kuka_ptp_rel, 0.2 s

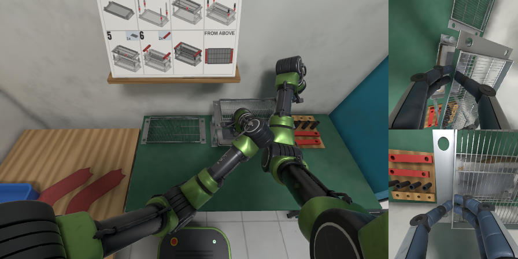R joints 13 40 77 -37 -98 -122, 674 -425 1008, 1 0 -100, -14 99 0, 0, tips 0 -8 145, 12 8 146, -12 5 146. L joints -53 27 90 -53 -80 -128, 554 -177 1005, 39 6 -92, 91 14 39, 0, tips 0 7 144, 12 -8 146, -12 -11 145. Torso joints 631. Base. Head 0 55. Camera 108 -3 1626, 57 0 -82, 0 -100 0

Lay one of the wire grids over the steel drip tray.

R: PTP_REL {A1 0.06, A2 1.01, A3 -2.06, A4 0.19, A5 0.17, A6 0.57}
L: PTP_REL {A1 0.56, A2 0.72, A3 -0.91, A4 0.72, A5 0.34, A6 -0.35}
